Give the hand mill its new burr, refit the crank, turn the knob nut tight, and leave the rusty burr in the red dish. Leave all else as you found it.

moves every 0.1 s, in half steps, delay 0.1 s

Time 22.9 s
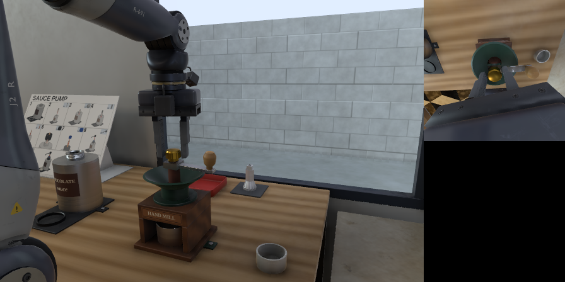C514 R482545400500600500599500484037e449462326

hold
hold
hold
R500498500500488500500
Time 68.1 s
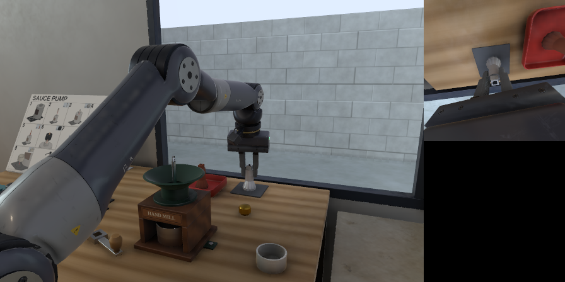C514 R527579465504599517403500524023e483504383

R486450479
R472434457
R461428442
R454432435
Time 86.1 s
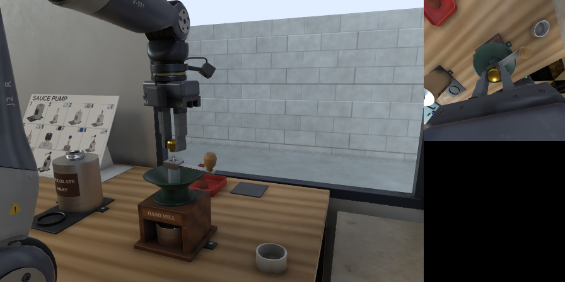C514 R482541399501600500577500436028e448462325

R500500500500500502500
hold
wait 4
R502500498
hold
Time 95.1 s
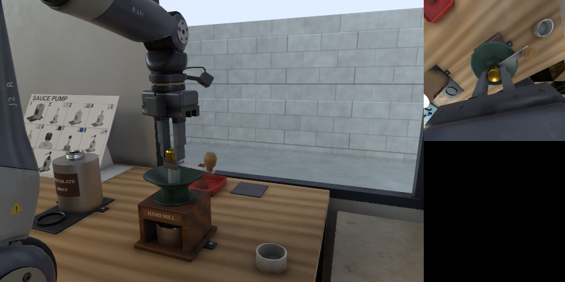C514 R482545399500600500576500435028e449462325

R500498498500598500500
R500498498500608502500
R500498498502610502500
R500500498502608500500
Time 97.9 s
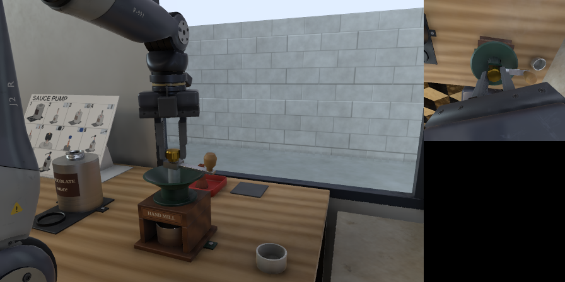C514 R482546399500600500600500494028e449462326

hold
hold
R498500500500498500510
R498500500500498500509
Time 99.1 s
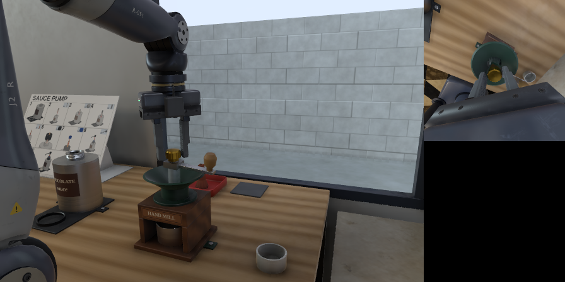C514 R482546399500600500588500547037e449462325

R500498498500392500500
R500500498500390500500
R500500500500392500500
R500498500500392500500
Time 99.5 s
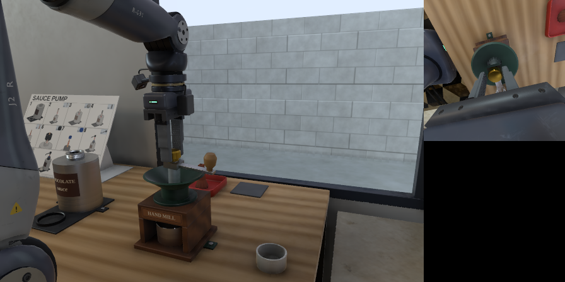C514 R482546399500600500526500597037e449462325

R500498498500392500500
R500500498500392500500
R502500498500392500500
R502500500500392498500
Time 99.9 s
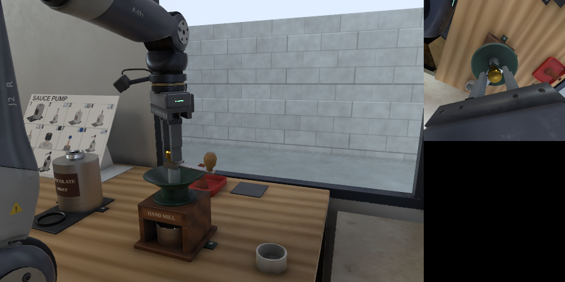C514 R481546399500600500447500585037e449462325

R500500498500390498500
R500498498498392500500
R500498498498392500500
R500500500500390500500
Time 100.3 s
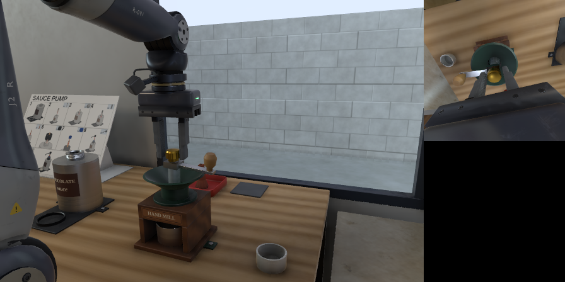C514 R482545399500600500402500519037e449462325

R500500500500390500500
R502500498500390500500
R500498498500392498500
R500498500500394498500
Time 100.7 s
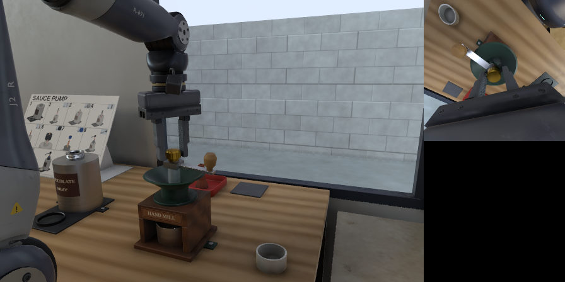C514 R482546399500600500420500441037e449462326

R500498500500392500500
R502500498500392500500
R500500498500392500500
R500500498500390500500
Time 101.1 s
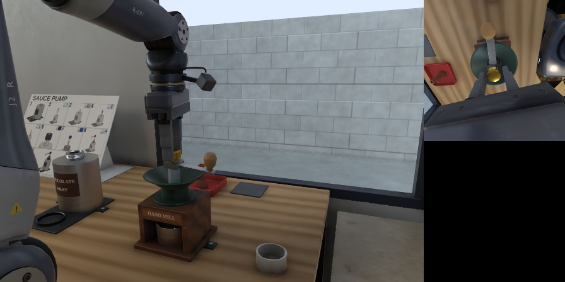C514 R482546399500600500488500401037e449462325

R500498500500392500500
R500498500500390498500
R500500498500398498500
R500500498500438500500
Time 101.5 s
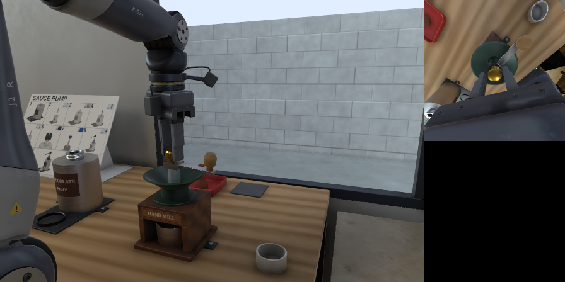C514 R481545399500600500565500424037e449462325

R502500498500478500500
hold
R500498500500500500482
R500498500
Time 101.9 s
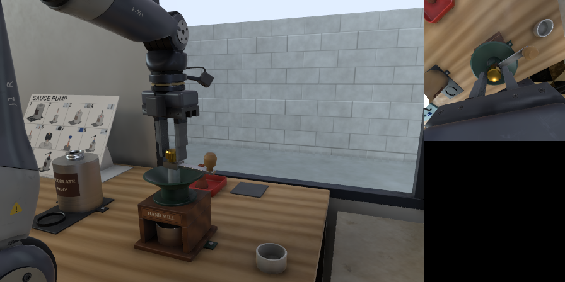C514 R482545399500600500578500437036e449462325

hold
hold
R500500498500508500500
R500500498500546500500
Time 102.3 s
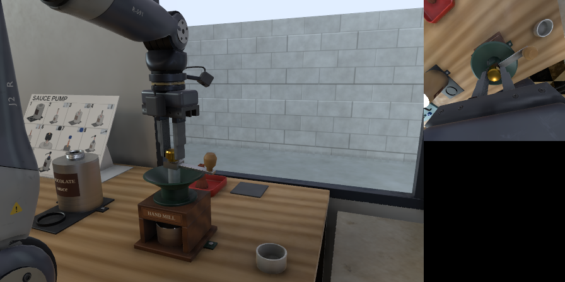C514 R482545399500600500577500437028e449462325

R500500498500588502500
R500500498500604502500
R500500498502606500500
R500500498502608500500
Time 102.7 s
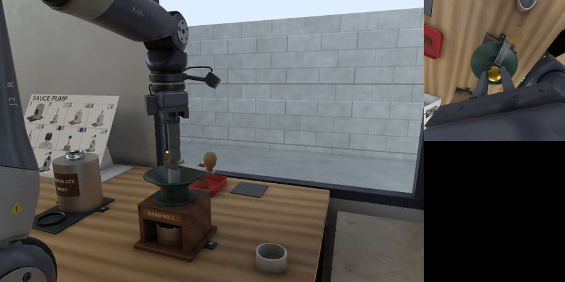C514 R482545399500600500525500403028e449462326

R500500498502610500500
R500500498502610500500
R500500496502610500500
R500500496502608500500
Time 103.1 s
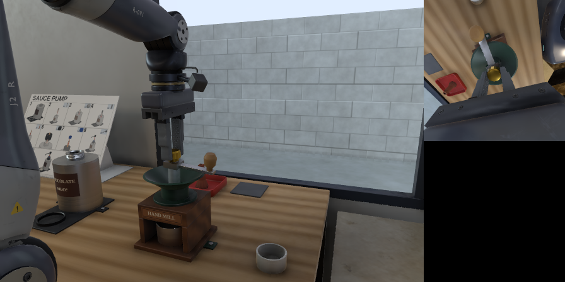C514 R482545400500600500445500416028e449462326

R500500496502610500500
R500500496500608500500
R498500496500608502500
R498500496502608502500
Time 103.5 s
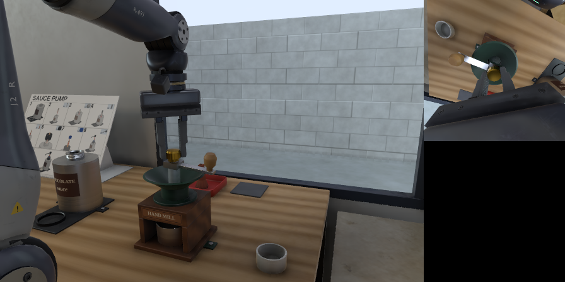C514 R482545400500600500401500483028e449462326

R498500496500608500500
R498500496500610502500
R498500496500610502500
R496500496500610502500
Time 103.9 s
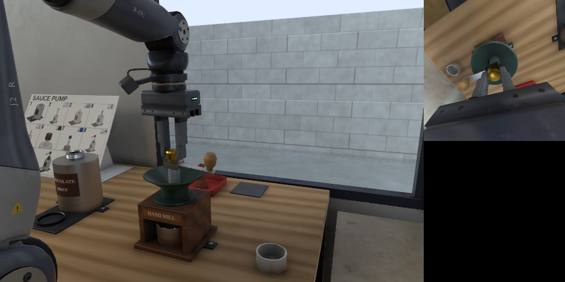C514 R482545400500600500421500561028e449462326

R496500496502608502500
R496500496502608502500
R496500496502608502500
R496500498502608502500
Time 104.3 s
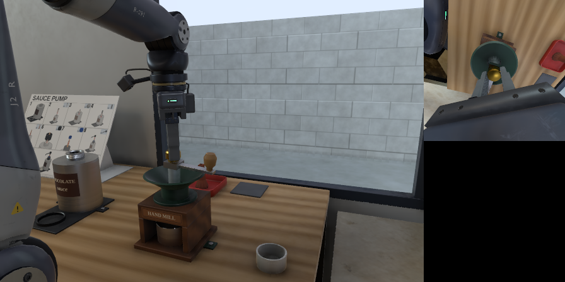C514 R482545399500600500490500600028e449462326

R496500498502610502500
R496500498502608502500
R496500498502610502500
R496502498502608500500
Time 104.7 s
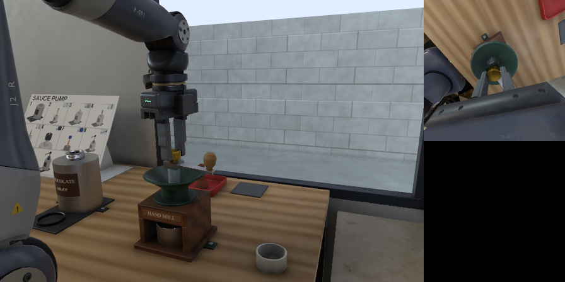C514 R482546399500600500566500575028e449462326

R496502500502610500500
R498502500502608500500
R498502500502600500500
R498500500502562500500
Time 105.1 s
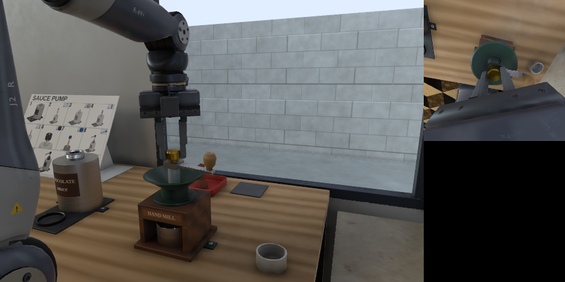C514 R482546399500600500600500502028e449462326

hold
hold
hold
R498500500502500500510
R498500500502500500509
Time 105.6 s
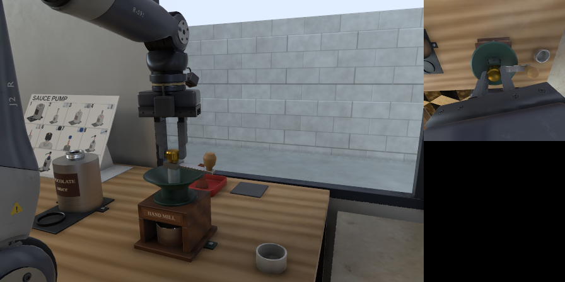C514 R482546399500600500599500484028e449462326

hold
hold
R500500498500476500500
R500500498500432500500
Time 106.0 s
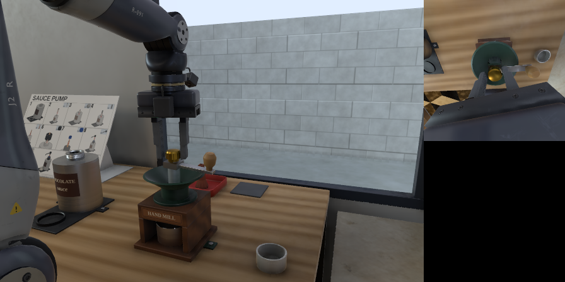C514 R481546399500600500599500484037e449462325

R502500498500402500500
R502500500500394500500
R500500500500390500500
R500498498500392498500
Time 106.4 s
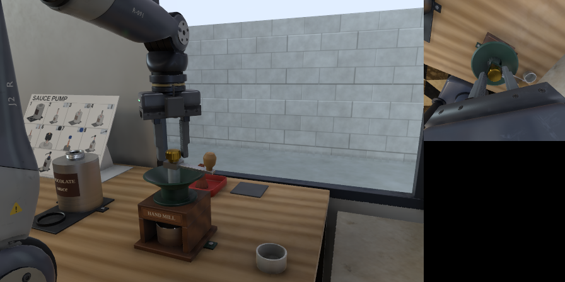C514 R482546399500600500588500547037e449462325

R500498498500390498500
R500500498500392500500
R500500500498392500500
R500500500498392500500
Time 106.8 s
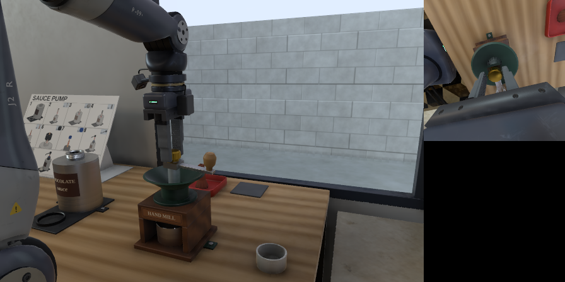C514 R482546399500600501526500597037e449462325

R500500500500394500500
R502500498500392500500
R502498498500390500500
R500498498500392500500
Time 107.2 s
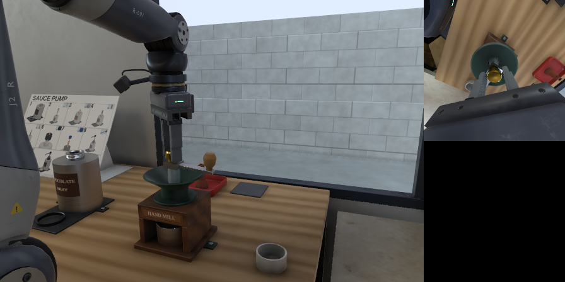C514 R482546399500600500447500585037e449462326

R500500498500392500500
R500500498500390500500
R500500500500390500500
R500500500500394498500
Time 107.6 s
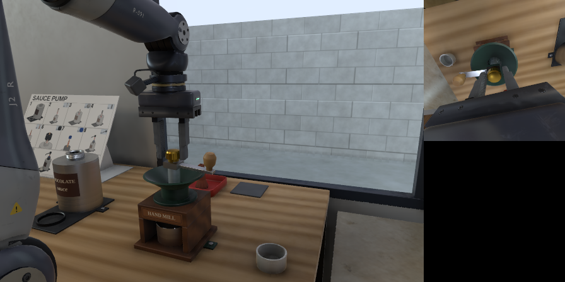C514 R482546399500600500402500518037e449462326

R500500498500392498500
R500498498500390500500
R502498498500392500500
R502500500500390500500
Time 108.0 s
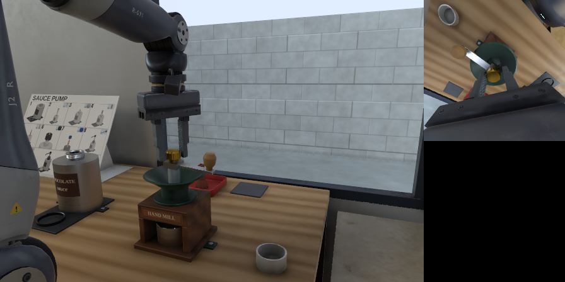C514 R481546399500600500419500441037e449462325

R500500500500392498500
R500500500500392498500
R500498498500390500500
R500500498500390500500
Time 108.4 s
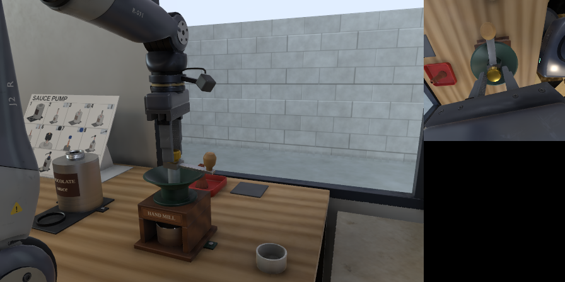C514 R482546399500600500488500401037e449462325

R500500498500390500500
R500498498500392498500
R502498500500416498500
R500500500500458500500
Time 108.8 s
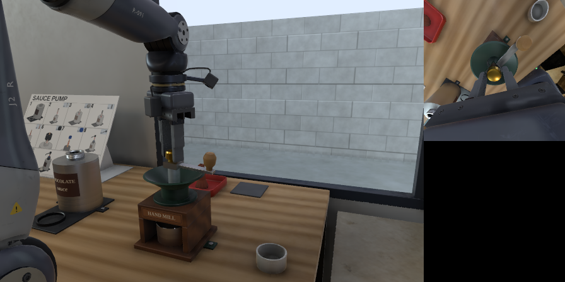C514 R482546399500600500565500424037e449462325

hold
hold
R500500498500502500482
hold
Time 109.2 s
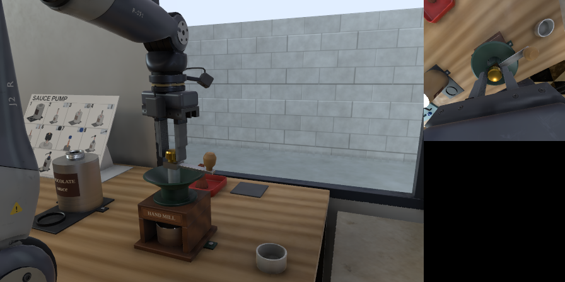C514 R482546399500600500578500437037e449462325

hold
R500498500
hold
hold
R500498500500524500500
